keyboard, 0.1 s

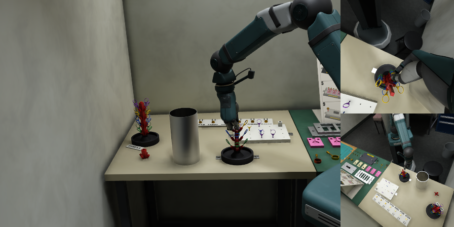R 187 515 1257, 29 82 49, -29 56 -77, 0, tips 15 41 124, 17 50 125, 6 44 68. Base. Camera 653, -3 34 94, 100 8 0

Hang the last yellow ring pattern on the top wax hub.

-
